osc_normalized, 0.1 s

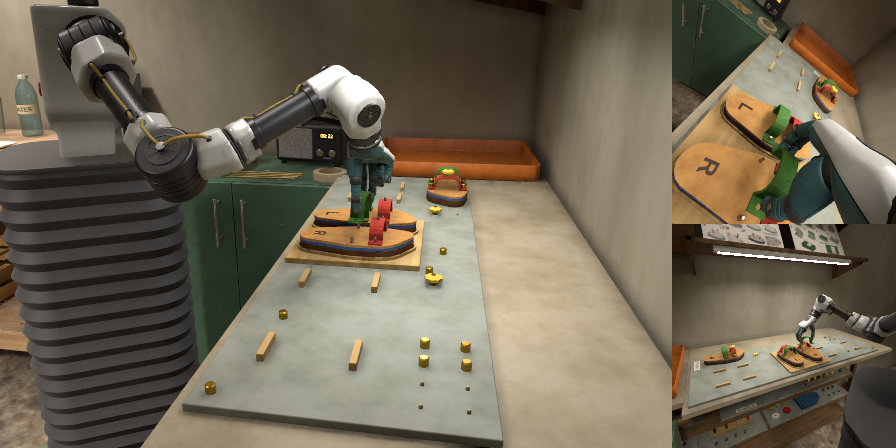R 473 -417 118, -1 0 -100, 59 81 -1, 60, tips 16 8 124, 23 83 125, 7 83 126, -10 43 56, -22 42 51. Base. Camera 85 -1373 429, 31 89 -33, 94 -33 -1

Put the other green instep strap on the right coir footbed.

[-0.022, -0.007, -0.020, -0.005, -0.003, 0.037, 0.06, 0.000, 0.000, 0.000, 0.000, 0.000, 0.000, 0.000, 0.000, 0.000, 0.000, 0.000, 0.000, 0.000, 0.000, 0.000, 0.000, 0.000, 0.000]
